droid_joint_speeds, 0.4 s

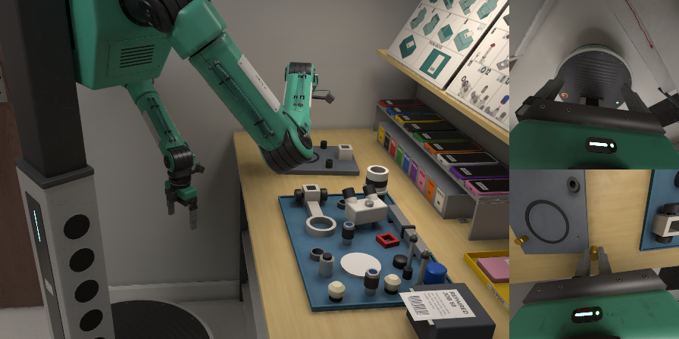R joints 27 26 -39 99 37 -105 74, 535 -188 915, -1 -1 -100, -56 -83 1, 15. L joints 38 18 -115 88 33 -60 99, 269 46 652, 0 0 -100, 0 -100 0, 110. Torso joints 811. Base. Camera -518 -1132 1494, 62 66 -43, 73 -68 2

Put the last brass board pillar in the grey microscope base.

[0.08, -0.21, -0.12, -0.44, -0.14, 0.25, -0.11, 1.00, 0.00, 0.00, 0.00, 0.00, 0.00, 0.00, 0.00, 0.00, 0.000, 0.000, 0.000, 0.000]
